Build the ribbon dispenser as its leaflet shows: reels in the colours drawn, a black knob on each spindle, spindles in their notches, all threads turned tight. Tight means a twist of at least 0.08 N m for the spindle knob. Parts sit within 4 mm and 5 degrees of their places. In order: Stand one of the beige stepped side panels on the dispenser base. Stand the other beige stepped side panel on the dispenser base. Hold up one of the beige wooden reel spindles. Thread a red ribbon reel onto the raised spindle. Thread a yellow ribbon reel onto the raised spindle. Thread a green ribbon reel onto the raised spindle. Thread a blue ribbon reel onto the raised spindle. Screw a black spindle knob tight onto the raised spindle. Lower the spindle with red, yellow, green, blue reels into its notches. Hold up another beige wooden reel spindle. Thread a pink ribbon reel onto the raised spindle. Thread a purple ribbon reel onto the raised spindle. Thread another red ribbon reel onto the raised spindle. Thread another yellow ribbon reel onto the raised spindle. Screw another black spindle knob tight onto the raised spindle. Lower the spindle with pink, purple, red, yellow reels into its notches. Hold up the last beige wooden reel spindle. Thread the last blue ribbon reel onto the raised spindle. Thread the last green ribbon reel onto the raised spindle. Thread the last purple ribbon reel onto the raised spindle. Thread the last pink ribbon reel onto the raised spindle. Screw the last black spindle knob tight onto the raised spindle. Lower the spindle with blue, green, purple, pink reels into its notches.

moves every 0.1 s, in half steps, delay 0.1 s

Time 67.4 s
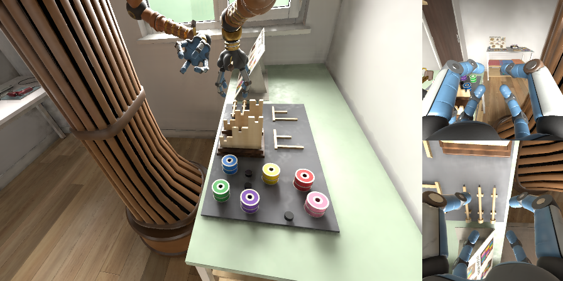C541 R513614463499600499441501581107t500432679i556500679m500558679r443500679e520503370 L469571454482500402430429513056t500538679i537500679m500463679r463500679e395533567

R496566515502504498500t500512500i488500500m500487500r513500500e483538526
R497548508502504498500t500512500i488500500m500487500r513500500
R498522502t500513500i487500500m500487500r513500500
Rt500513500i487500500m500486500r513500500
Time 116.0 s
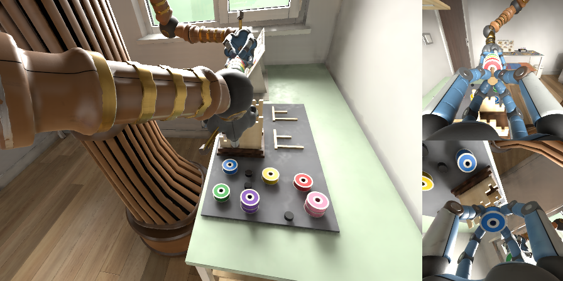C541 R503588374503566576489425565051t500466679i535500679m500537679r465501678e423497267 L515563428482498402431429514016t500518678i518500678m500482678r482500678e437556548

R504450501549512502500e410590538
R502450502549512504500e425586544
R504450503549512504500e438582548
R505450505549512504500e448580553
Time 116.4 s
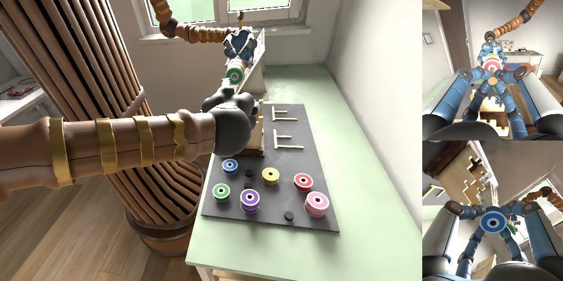C541 R504575374509535593496407535051t500466679i535500679m500537679r465501678e406514275 L515563428482498402431429514016t500518678i518500678m500482678r482500678e437555548

R505452509549512504500e459574554
R507460525541510503500e474566550
R507470541531508502500e489554542
R508484547516504500500
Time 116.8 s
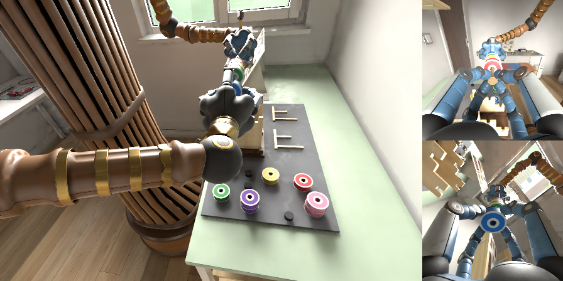C541 R506565378517505599500400505051t500466679i535500679m500537679r465501678e399527285 L515563428482498402431429514016t500518678i518500678m500482678r482500678e437556548

R505494542
R503498524502500500500
hold
hold
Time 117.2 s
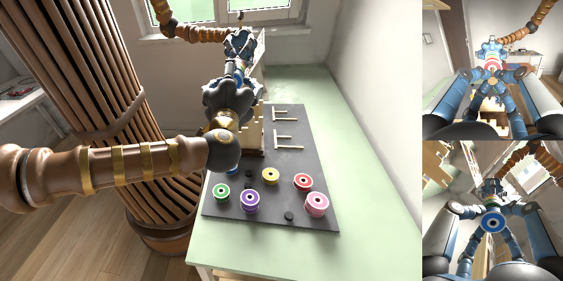C541 R508564385518500598500400500051t500466679i535500679m500537679r465501678e401530288 L516563429482498402431429514016t500518678i518500678m500482678r482500678e437556548

hold
hold
hold
R497502506
R498504512502498500500
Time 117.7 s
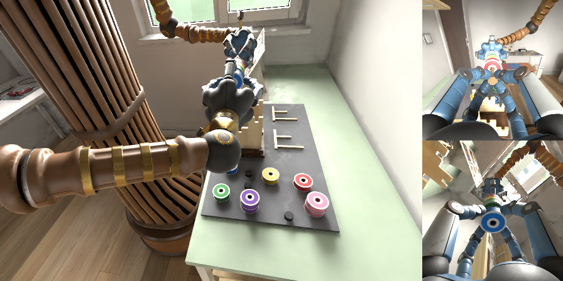C541 R508564385518500598500400500051t500466679i535500679m500537679r465501678e401530288 L515563428482498402431429514016t500518678i518500678m500482678r482500678e437556548

R500504516
R502500516i483500492m499482493r517499493
R502498518
R501498520e510502501
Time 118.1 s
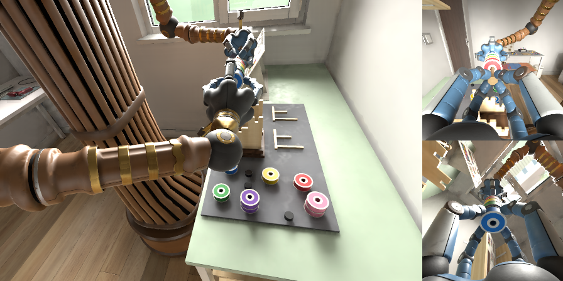C541 R508564388517499599500400499051t500466679i535501678m500537679r465500679e402532289 L516563428482498402431429514016t500518678i518500678m500482678r482500678e437556548

R501498522e512502500
R501498524e510506503
R502498528e511508505
R502498530e513508506
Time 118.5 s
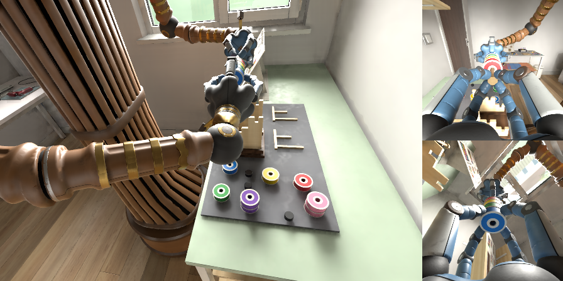C541 R509564392517499599500400499051t500466679i535501678m499537679r464500679e404533290 L516563428482498402431429514016t500518678i518500678m500482678r482500678e437556548

R502498530e513508506
R502500528e513508506
R500500518
R499498506i484499493m500482493r518501493
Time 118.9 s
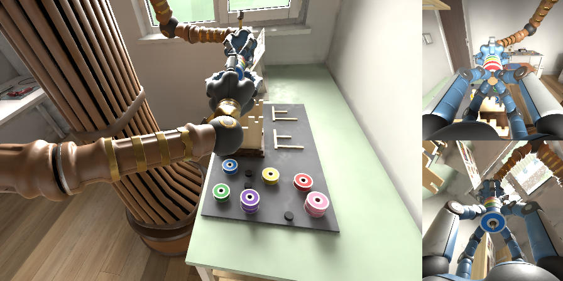C541 R510564398517499599500400499051t500466679i535501678m499537679r464500679e406535291 L516563429482498402431429514016t500518678i518500678m500482678r482500678e437555548

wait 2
Rt500509497i487499495m500486495r514500495
Rt500503499i496500499m500495499r505500499
Rt500499500i501500500m500501500r499500500
Ri501500500m500501500
Rt500498499i501500499m500502499r498500499
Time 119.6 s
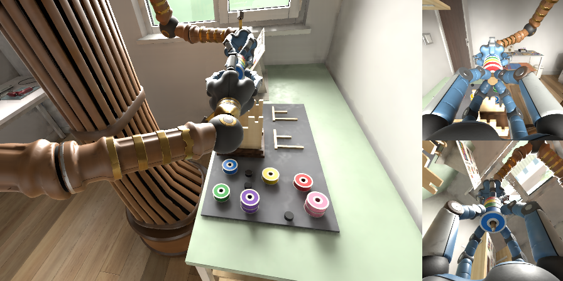C541 R510564398517499599500400499054t500464679i537501679m499538679r463500680e406535291 L516563429482498402431429514016t500518678i518500678m500482678r482500678e437555548

Rt500498499i502500499m500502499r498500499
Rt500494500i506500500m500506500r494500500
Rt500493500i507500500r494500500
Ri505500500m500503500
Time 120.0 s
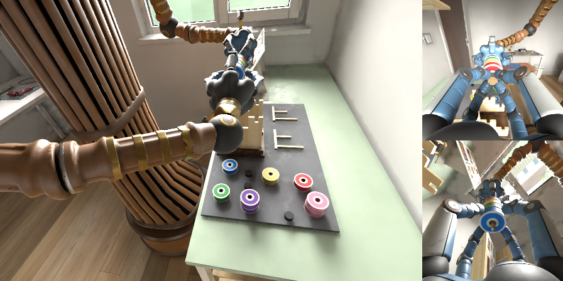C541 R510564398517499599500400499065t500459679i542501678m499543679r458500679e406535291 L516563428482498402431429514016t500518678i518500678m500482678r482500678e437555548

Ri502500500m501501500r498500500
R497498496
R493498477
R490500451
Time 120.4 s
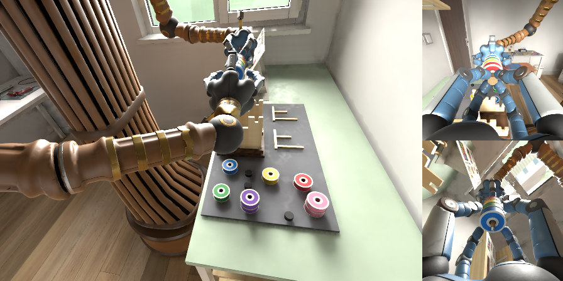C541 R510564396517499599500400499068t500456678i544501678m500544679r456500679e405534290 L516563429482498402431429514016t500518678i518500678m500482678r482500678e437555548

R487502429e482478482
R486508421494498499500 L498498500501500504500
R494522436477492497500 L498498500504500528500
R503538459463488495500 L498498502509502553500
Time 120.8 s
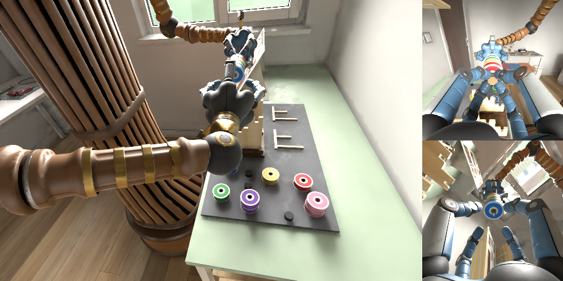C541 R507567381515506599499400506068t500456678i544501678m500544679r456500679e403527285 L515563428482498402438423513016t500518678i518500678m500482678r482500678e438555549

R509546479455486494500e560434448 L498500502511502565500e522480527
R512546486453486494500e570426447 L498500502511502567500t501486492i475500484m502521488
R511544489453486494500e572424452 L499500504511502567500
R507542489453488494500e575422458 L499498504511500567500
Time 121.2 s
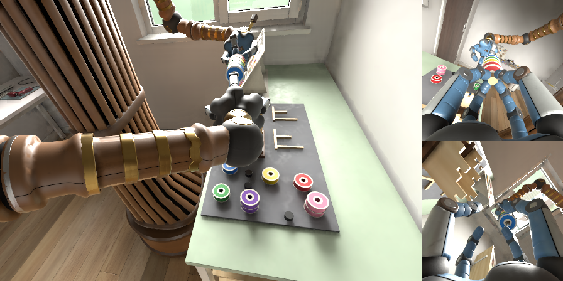C541 R510579376505539592492408539068t500456678i544501678m500544679r456500679e417513274 L516564428481497402484401506016t500518678i518500678m500482678r482500678e443550555

R507544489453488494500e584418465 L496498503512500565500
R509544489453488494500e593416472 L496498501513502565500
R511544489453488494500e605414482 L498498502511502567500
R509546491453486494500e616412493 L498498502511500567500
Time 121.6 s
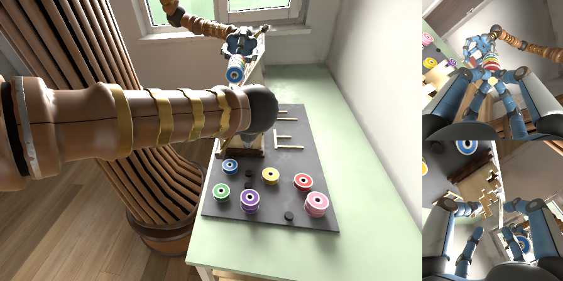C541 R512590373499568574483427567068t500456678i544501678m500544679r456500679e436495268 L515563428481498402535406496016t500518678i518500678m500482678r482500678e449545562

R509546491453486492500 L498498502511500565500e516486514
R507544491453488494500 L496498502511502565500e509496505
R507544489453488494500 L496498502512502565500e504500499
R507546491453486494500e600476541 L496498502512502565500e504498501
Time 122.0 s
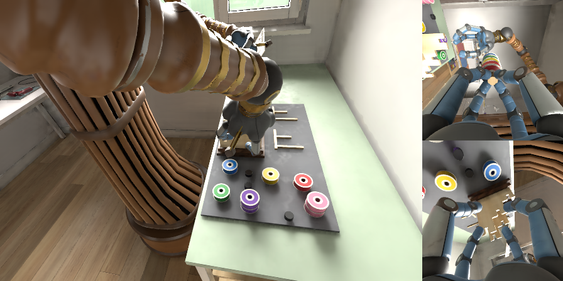C541 R514602369497589546473455585068t500456678i544501678m500544679r456500679e463477272 L516563428482498402576436487016t500518678i517500678m500482678r482500678e451542564

R507548491453486494500e574520543 L498498502511502567500
R509552491453488492500e575530551 L496498501510500561500
R509562489453488492500e583534562 L498498500507500537500
R507574491457488494500e578548569
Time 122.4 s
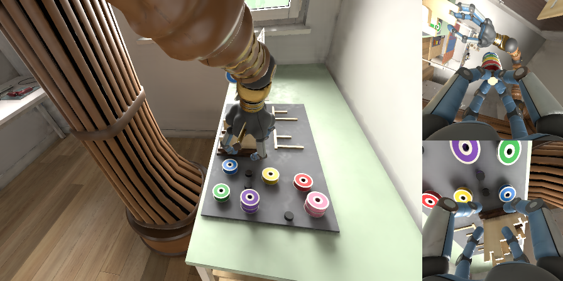C541 R516614366499599513462488592068t500456678i544501678m500544679r456500679e479482282 L515563429482498402595474483016t500518678i517500678m500482678r482500678e455538567

R503574496471492496500e539564549
R500564498488498498500e491580523
R494540497e479558507
Re490524503
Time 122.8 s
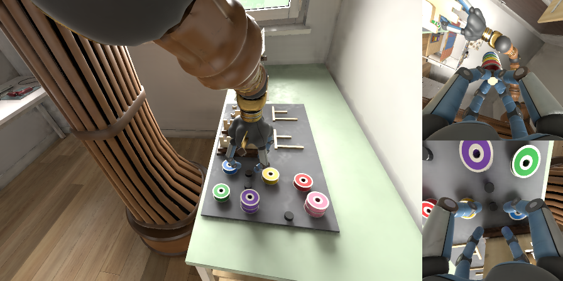C541 R517628365500600500459500591068t500456678i544501678m500544679r456500679e482495288 L516563429482497402595474483016t500518678i517500678m500482678r482500678e455538567

hold
hold
Lt501486492i476500485r522498486
hold
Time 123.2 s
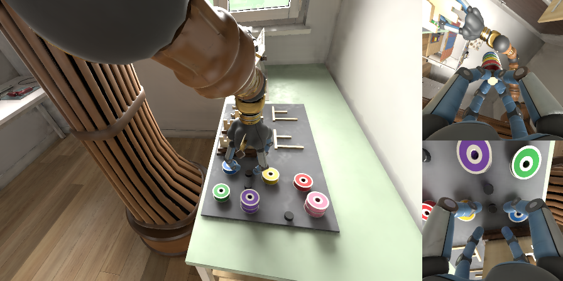C541 R517628365500600500459500591068t500456678i544501678m500544679r456500679e481496288 L516563429482498402595474483016t500518678i517500678m500482678r482500678e455538567

R498508500t500504500i496499500m500495500r506500500
R498526500t500510500i490499500m500489500r511500500
R498536500t500501500i499500500m500498500r503500499
R498536500t500505499i492500498m500492498r508500497
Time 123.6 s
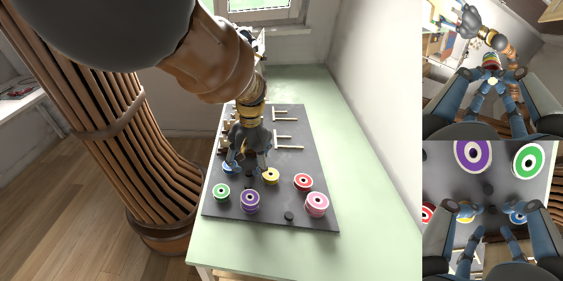C541 R517633365500600500459500591055t500463678i538500678m500537679r463500679e481499290 L516563429482498402595474483016t500518678i517500678m500482678r482500678e455538567

R498530500t500503500i497500500m500497500r504500500
R498528500t500504501i497500501r503500501
R498522498t500503501i498500501m500498501r501500501
R498516498t500502499i496500499m500496499r504500499e489524506
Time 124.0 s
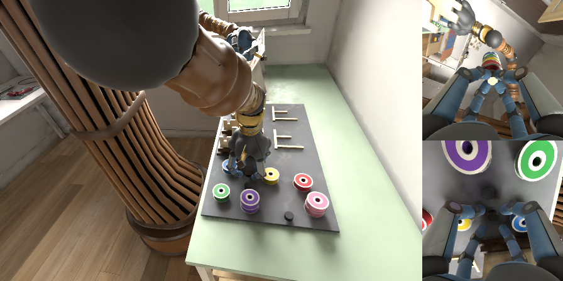C541 R517639365500600500459500591049t500465679i535500679m500534679r466500679e481503292 L516563429482498402595474483016t500518678i517500678m500482678r482500678e455538567

R498510500t500508497i489500496m500488496r511500496e486522502
Rt500502499i498500499m500498499r502500499e494512503
Rt500504499i495500498m500495498r505500498
Rt500497502i505500503m500506503r494500503
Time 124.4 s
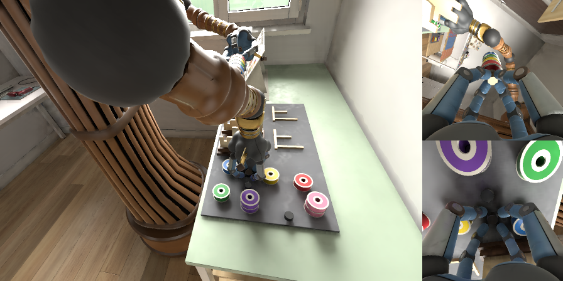C541 R517641364500600500459500591038t500470677i529500677m500528677r472500677e479506292 L516563429482498402595474483016t500518678i517500678m500482678r482500678e455538567

R498500500m500505502r495500502
Ri504500502
hold
Rt500499500
R498500498
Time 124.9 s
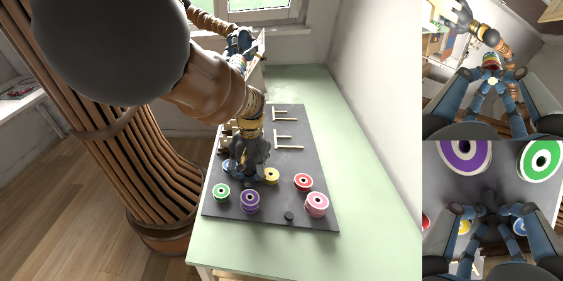C541 R517641365500600500459500591045t500468679i533500679m500533679r467500679e479506292 L516563429482498402595474483016t500518678i517500678m500482678r482500678e455538567

hold
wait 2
Rt500505500i495500500m500495500r505500500
hold
Rt500505500i495500500m500495500
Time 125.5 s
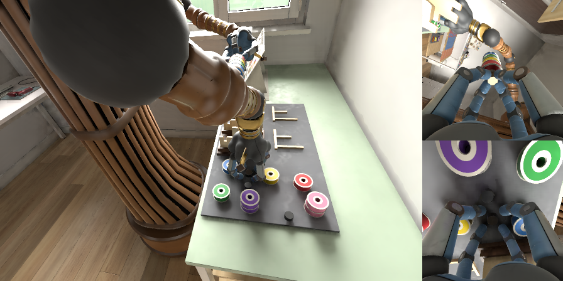C541 R517641364500600500459500591042t500470679i531500679m500531679r469500679e479506292 L516563429482498402595474483016t500518678i517500678m500482678r482500678e455538567

Rt500505500i495500500m500495500r505500500
Rt500505500i495500500m500495500r505500500
Rt500505500i495500500m500495500r505500500
Rt500505500i495500500m500495500r505500500
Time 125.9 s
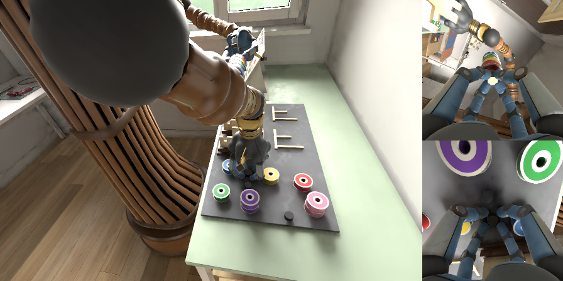C541 R517641364500600500459500591029t500476679i525500679m500525679r475500679e479506292 L516563429482498402595474483016t500518678i517500678m500482678r482500678e455538567

Rt500505500i495500500m500495500r505500500
Rt500505500i495500500m500494500r505500500
Rt500500499i499500500m500499500r506500500
Rt500505497i493500496m500493496r507500496
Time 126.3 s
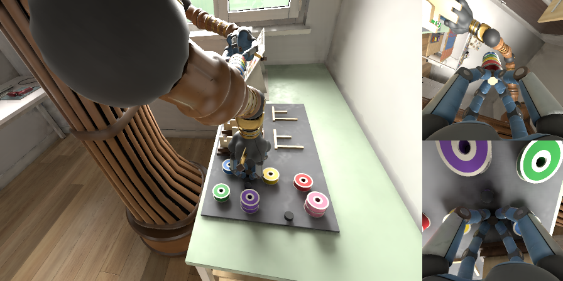C541 R517641364500600500459500591022t500480680i521500680m500522680r479500680e479506292 L516563429482498402595474483016t500518678i517500678m500482678r482500678e455538567

Rt500509495i486500492m500486492r513500492
Rt500513493i481500489m499481489r517500489
hold
hold
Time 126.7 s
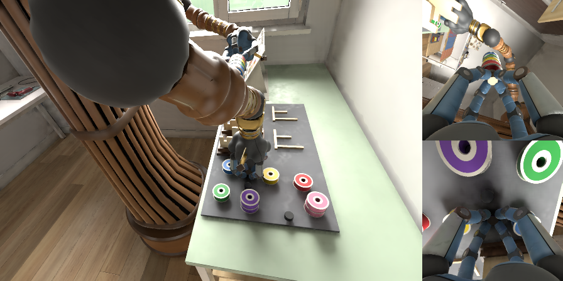C541 R517641364500600500459500591020t500481678i520500679m500520679r481500678e479506292 L516563429482498402595474483016t500518678i517500678m500482678r482500678e455538567

hold
R498472500 Lt501486492i477499486m501522487r523498486
R498444500
R496422501506500497500
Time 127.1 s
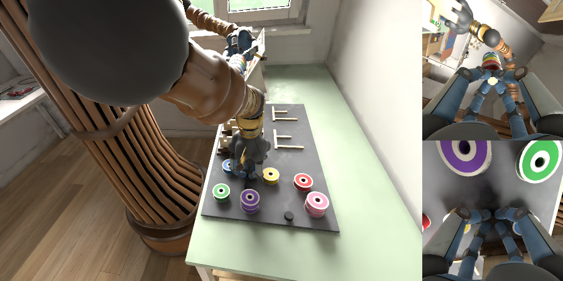C541 R517637364500600500459500591020t500481678i520500679m500520679r481500678e478503290 L516563429482497402595474483016t500518678i517500678m500482678r482500678e455538567

R492412501514498496500
R490412501527496492500
R486420504539494489500
R484430504545494486500
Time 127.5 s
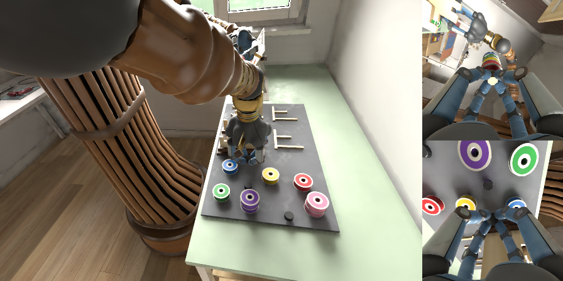C541 R516619365505599514457489589020t500481678i520500679m500520679r481500678e466491277 L516563429482497402595474483016t500518678i517500678m500482678r482500678e455538567

R485438506547494486500
R485446506545494486500
R487448506543494486500
R491454505539494487500e455466478
